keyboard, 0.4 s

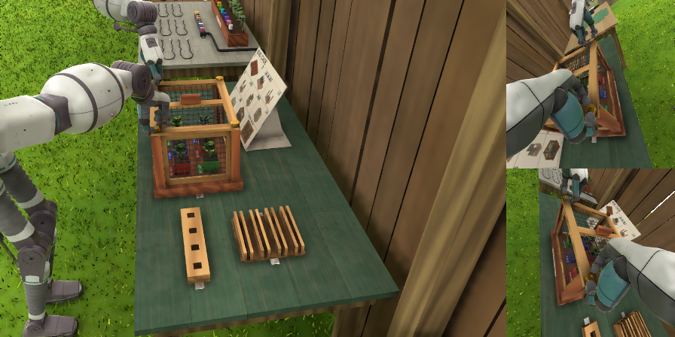R -273 690 1161, -2 100 0, 43 1 90, 10, tips 25 37 132, 26 78 135, 9 56 79. L -345 688 1508, 1 100 0, -51 0 86, 9, tips 24 -37 132, 26 -77 135, 9 -55 79. Base. Camera 939, 2 58 82, 100 -3 0

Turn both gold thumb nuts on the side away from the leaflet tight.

R> a1 f1 s3 e28 x10 L> s3 i1 e36 x9
